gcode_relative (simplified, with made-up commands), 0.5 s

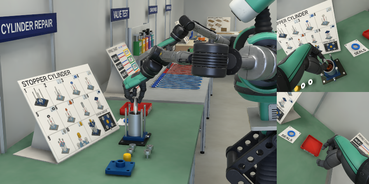R 447 -288 230, 0 0 -100, 100 -1 0, 23, tips 15 20 124, 15 73 125, 6 44 75, -10 40 66, -22 39 60. L 492 103 158, 0 -31 -95, -100 0 0, 3, tips 15 -33 124, 16 -59 126, 6 -44 68, -10 -40 60, -21 -40 55. Base. Camera 178 1563 525, 20 -96 -22, -98 -20 0

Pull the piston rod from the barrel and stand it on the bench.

T1 G91 G1 X-17.9 Y55.4 Z-53.8 A21.8 B-0.3 C0.0 S22.6
T2 G91 G1 X0.8 Y-1.0 Z61.9 A0.0 B0.0 C0.0 S0.5
T2 M100 (middle) 0.1 -1.2 -5.0
T2 M100 (ring) 0.4 -0.8 -2.8
T2 M100 (little) -0.6 -1.7 -3.5
